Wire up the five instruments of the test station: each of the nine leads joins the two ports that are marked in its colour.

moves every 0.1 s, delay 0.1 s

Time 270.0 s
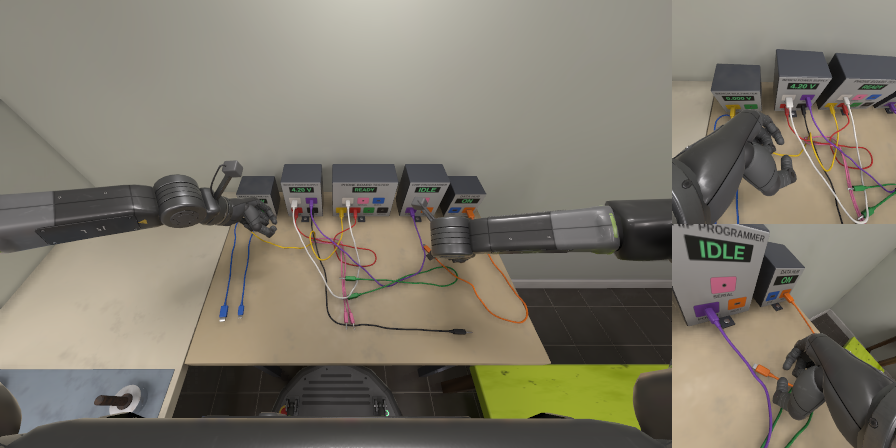C552 R567643334489599510588505547004t518533606i518561608m506544575r490540566l479539560e613557290 L463619337565574484516466407008t518470607i518436608m507456575r490460566l479461559e375551277 E500550

R498512502
R500508500
R500505499500500500500
hold
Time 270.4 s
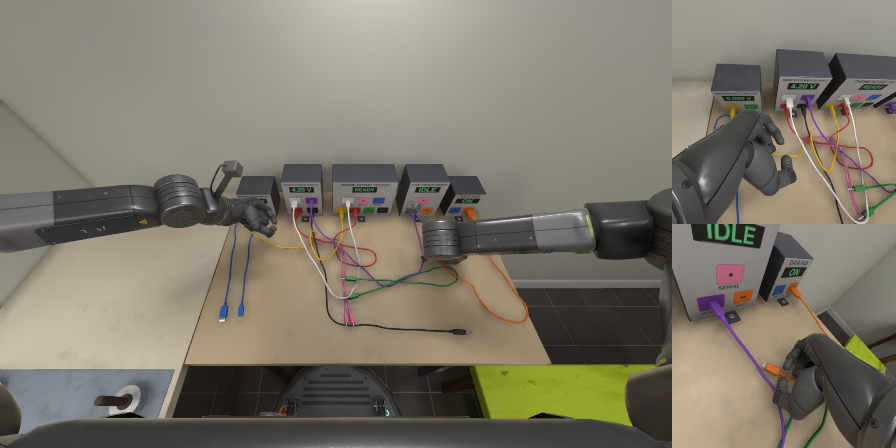C552 R566647335489599510589505546004t518533606i518561608m506544575r490540566l479539560e611559292 L463619337565574484516466407008t518470607i518436608m507456575r490460566l479461559e375551277 E500550

hold
hold
Rt500505500i500495500
hold
Ri501495500
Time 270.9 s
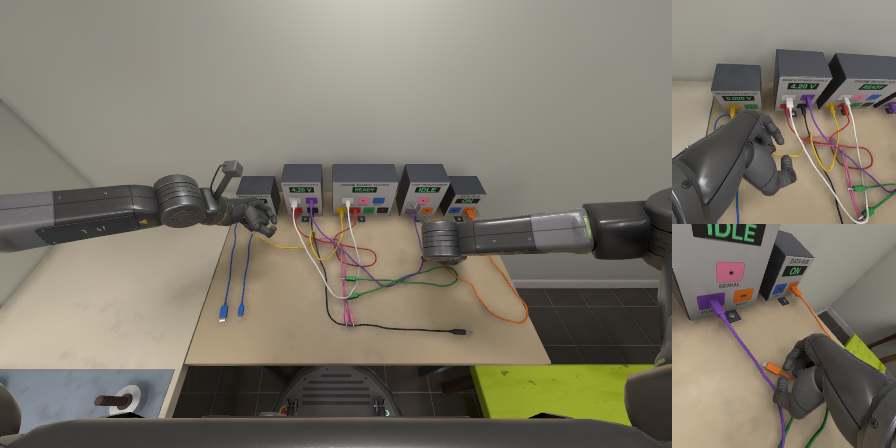C552 R566647335489599510589505546000t518536606i518558608m507544575r490540566l479539560e611559292 L463619337565574484516466407008t518470607i518436608m507456575r490460566l479461559e375551277 E500550

Ri501495500
Ri501495499
Rt500502500i500497499
Rt500501499i500497498m500500499
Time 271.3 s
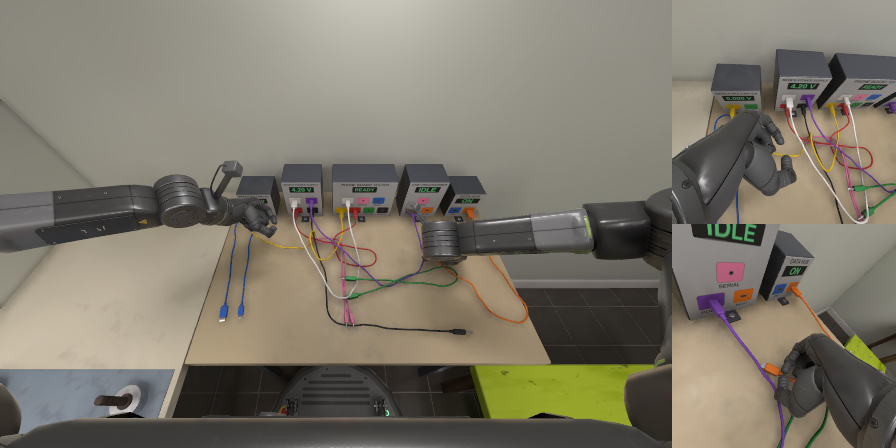C552 R566647335489599510589505546000t518537607i519553608m507544575r490540566l479539560e611559292 L463619337565574484516466407008t518470607i518436608m507456575r490460566l479461559e375551277 E500550

Rt501503498i501495498m500500498r500500498l500501498
Ri501495498m500500497r500500497
Rt501504498m500500497l500500498
Rt500505497i501495497m500500497r500501498l501500498
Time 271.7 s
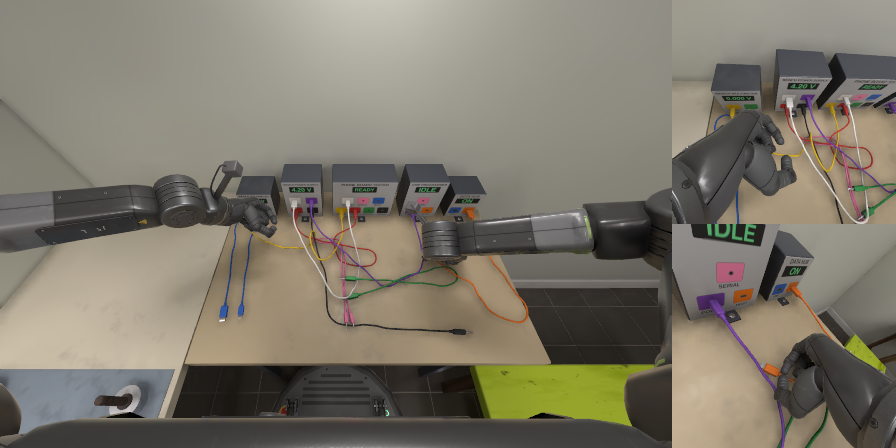C552 R566647335489599510589505546000t518537607i519552608m507544572r490540564l478540558e611559292 L463619337565574484516466407008t518470607i518436608m507456575r490460566l479461559e375551277 E500550

Rt500506497i501494497r500501498
R500498499t500507496i501493496m500500498r500501498l500501498
R500495499t501508496m500500498r500501498
R500490499t501507497m500500497r500500497l500500498
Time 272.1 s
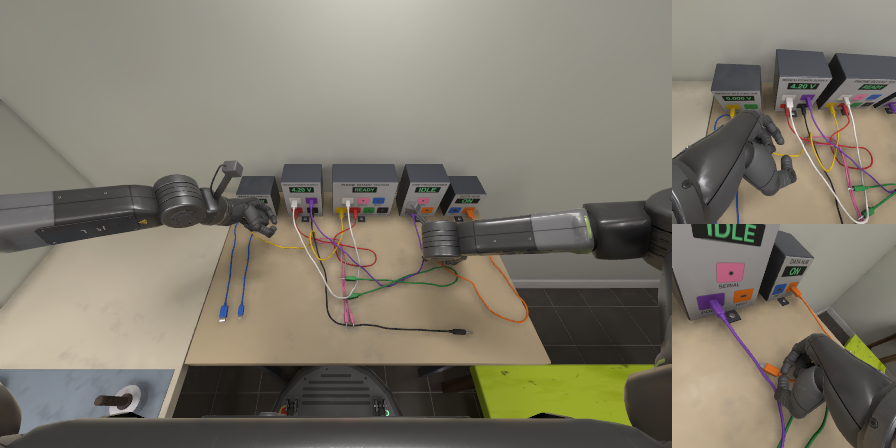C552 R566647334489599510589505546000t517537606i519552608m507544569r490541561l479540555e611559292 L463619337565574484516466407008t518470607i518436608m507456575r490460566l479461559e375551277 E500550

R500485499m500500497r500500497l501501498
R500483499m500500497l501501498
R501486499m500500497r500501498l500501498
R501490500
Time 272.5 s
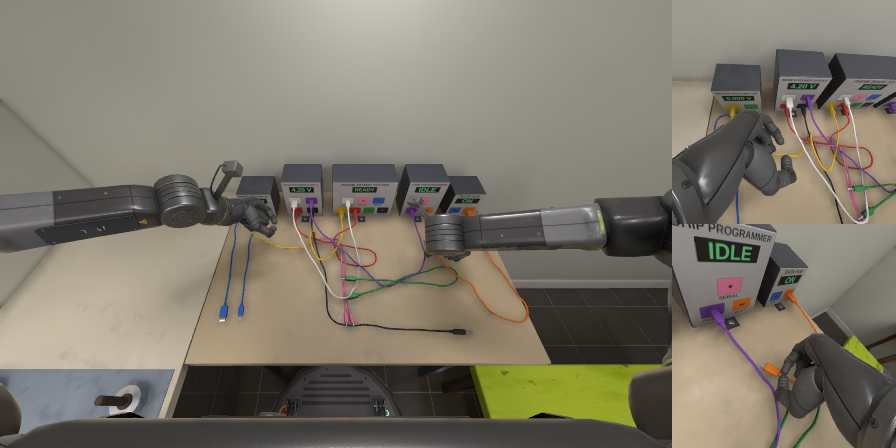C552 R566641334489599510589505546000t517537607i519552608m507544565r490542558l479541553e613556290 L463619337565574484516466407008t518470607i518436608m507456575r490460566l479461559e375551277 E500550

hold
Rm500501499r499501498l500500499
R500499499
hold
R500498500500502500500
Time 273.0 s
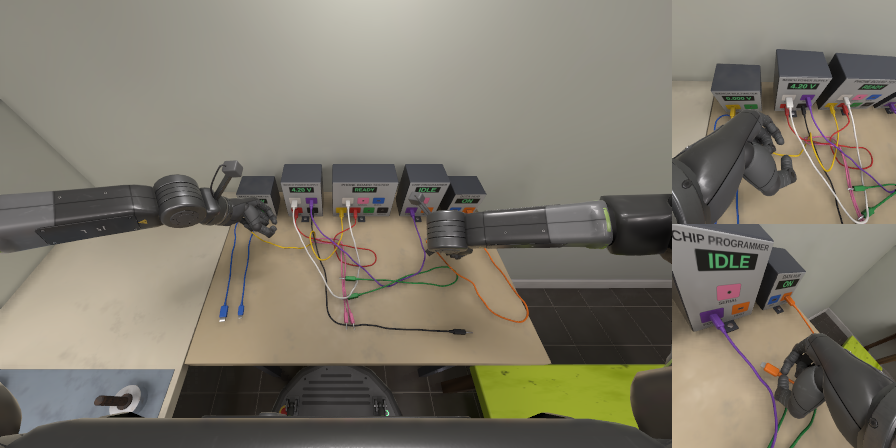C552 R567640334489599510589505546000t517537607i519552608m507545563r489543556l478541551e613555290 L463619337565574484516466407008t518470607i518436608m507456575r490460566l479461559e375551277 E500550

R501496502500505499500
R502494504499509498500
R503491507498515497500
R503488509498519497500
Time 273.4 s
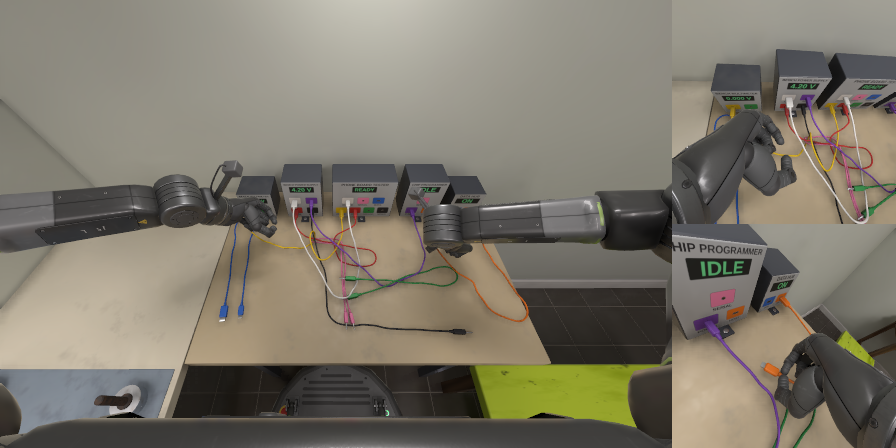C552 R567638336492599510594504534000t517537607i519552608m507545563r489543556l478541551e610555293 L463619337565574484516466407008t518470607i518436608m507456575r490460566l479461559e375551277 E500550

R503486510498520497500
R503487510497519498500
R503488509497518498500e485495512
R503490507498514498500
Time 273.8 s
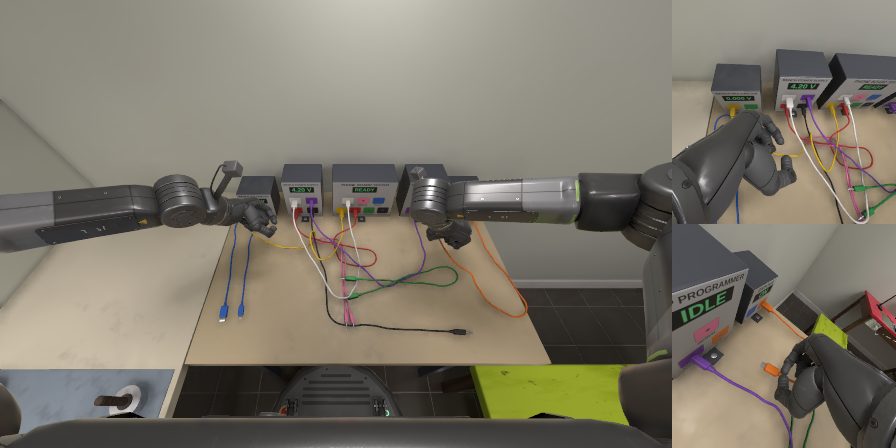C552 R569633341498600507600501506000t517537607i519552608m507545563r489543556l478541551e605554298 L463619337565574484516466407008t518470607i518436608m507456575r490460566l479461559e375551277 E500550

R502493504499509498500
R501496501499505499500
hold
hold
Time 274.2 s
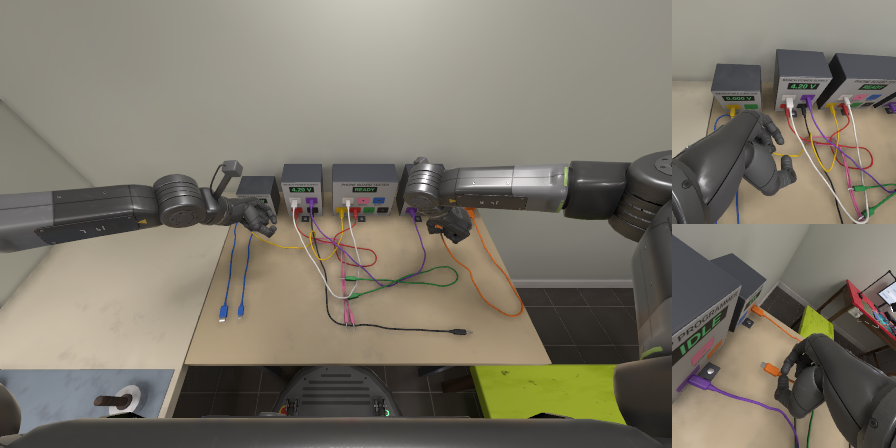C552 R569631342501600506600500497000t517537607i519552608m507545563r489543556l478541551e602553299 L463619337565574484516466407008t518470607i518436608m507456575r490460566l479461559e375551277 E500550

hold
R501505504501500499500
R501511509
R500517515502499498500
R500518519502498498500
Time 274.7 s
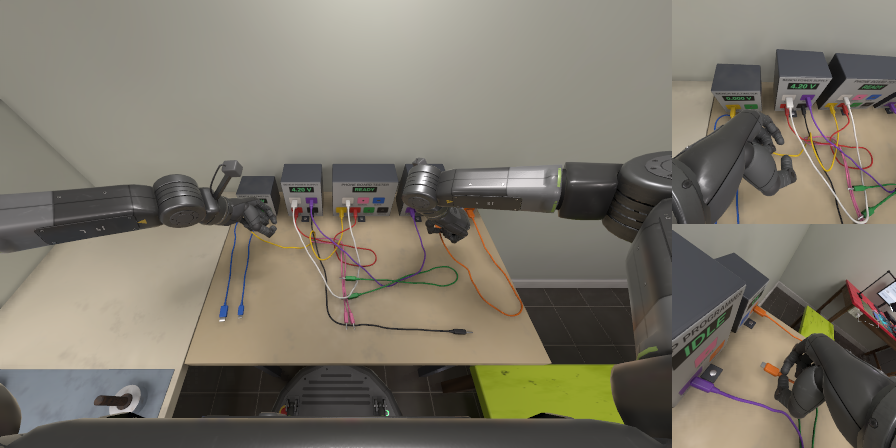C552 R570633344502600506600499497000t517537607i519552608m507545563r489543556l478541551e601555300 L463619337565574484516466407008t518470607i518436608m507456575r490460566l479461559e375551277 E500550

R500513517502499498500
R500505512t501509496i502491495
R500500505t501507496i501493495m500500499
hold
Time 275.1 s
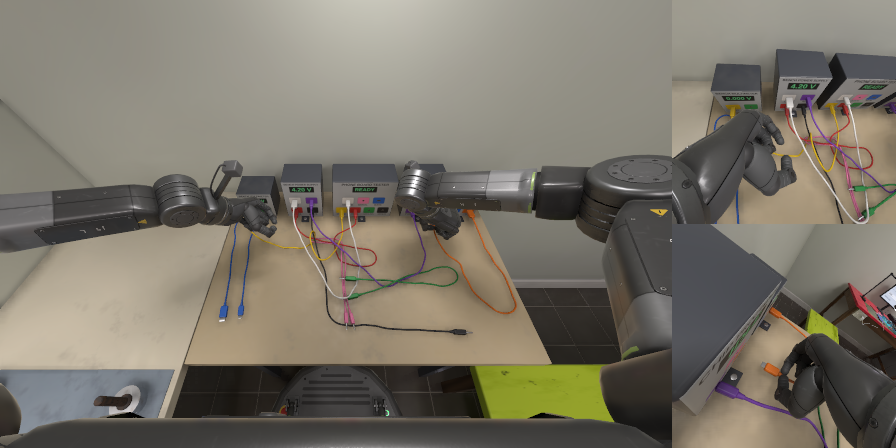C552 R570639351504600508600496498000t517537607i519552609m507545563r489543556l478541551e596558303 L463619337565574484516466407008t518470607i518436608m507456575r490460566l479461559e375551276 E500550

hold
R501499502500498500500
R502500506500495499500
R503501511501493499500
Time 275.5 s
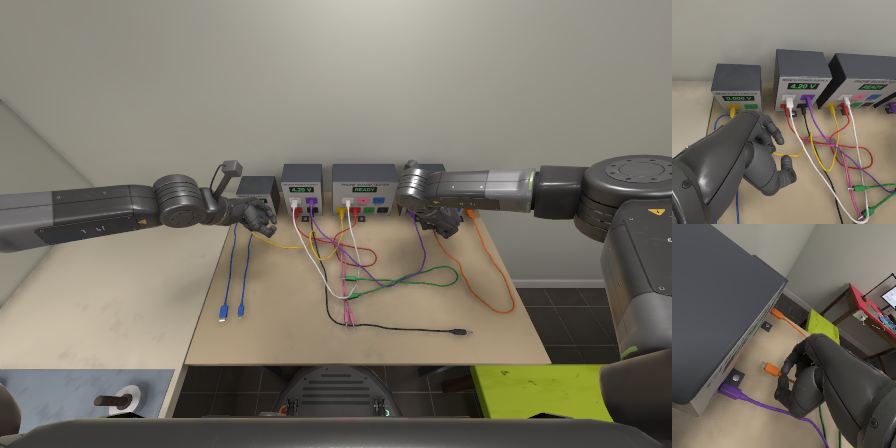C552 R570639352504600508600496499000t517537606i519552608m507545562r489543556l478541551e596558303 L463619337565574484516466407008t518470607i518436608m507456575r490460566l479461559e375551277 E500550

R502501515501493499500
R501500514501495499500
R501500511
R501500507
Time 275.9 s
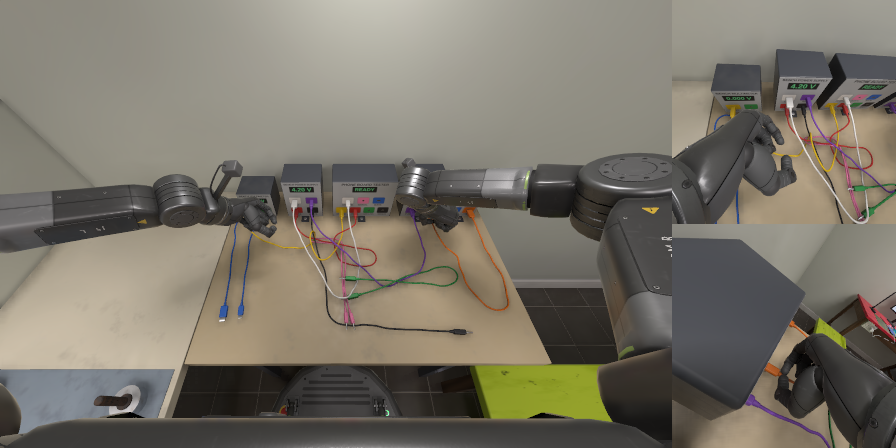C552 R570640358505599510599494509000t517537606i519552608m507545562r489543556l478541551e594558304 L463619337565574484516466407008t518470607i518436608m507456575r490460566l479461559e375551277 E500550

R500500504
R500499502500501500500
R501499503500502500500t501508496i502492495
R500499504500503500500t501510495i502491494
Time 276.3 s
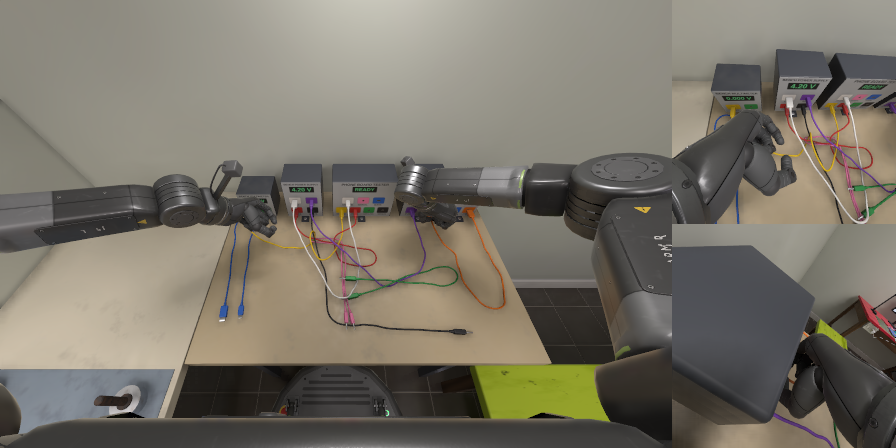C552 R571640360505599509600494508000t517537606i519552608m507545562r489543556l478541551e593559305 L463619337565574484516466407008t518470607i518436608m507456575r490460566l479461559e375551277 E500550

R498498505500504500500t502511494i502489493
R496497505501505501500t502512493i501488491
R498498505501505500500t503514492i503487490
R499498505501503500500t504515491i504485489
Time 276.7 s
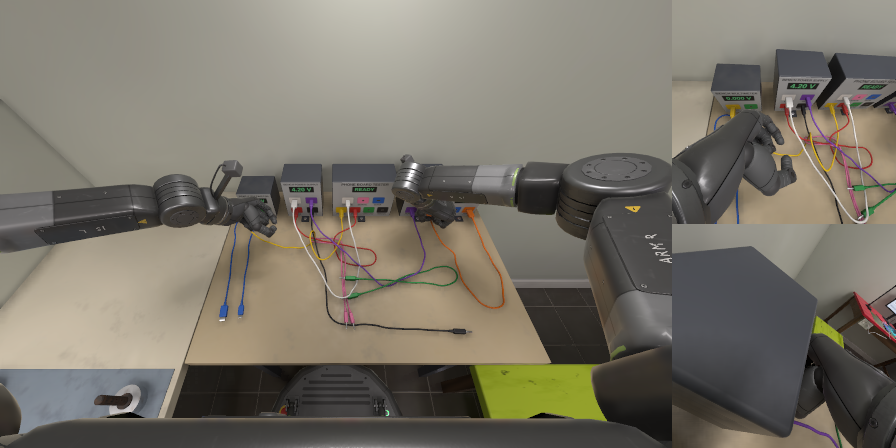C552 R570640361505599509600495502000t515538606i519552609m507545562r489543556l478541551e591560306 L463619337565574484516466407008t518470607i518436608m507456575r490460566l479461559e375551277 E500550

hold
hold
R500498506
R499497508
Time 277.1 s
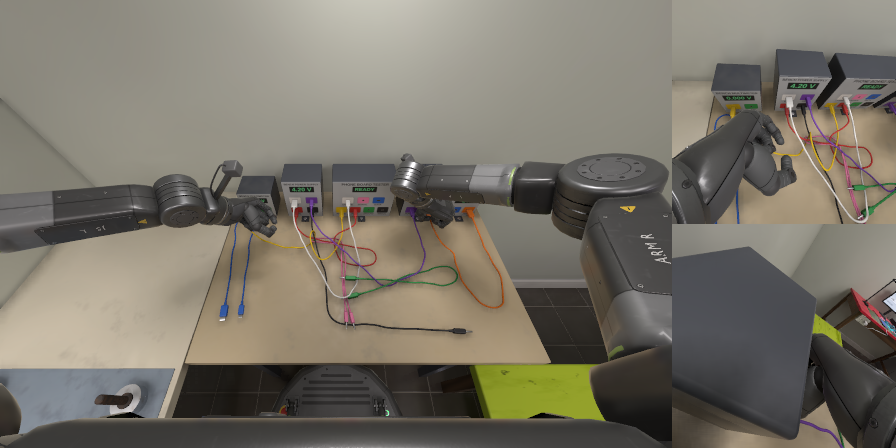C552 R570640361506599509600494500000t515538606i519552609m507545562r489543556l478541551e590560307 L463619338565574484516466407008t518470607i518436608m507456575r490460566l479461559e375551277 E500550

R499497510
R500497511
R500497512
R500497511
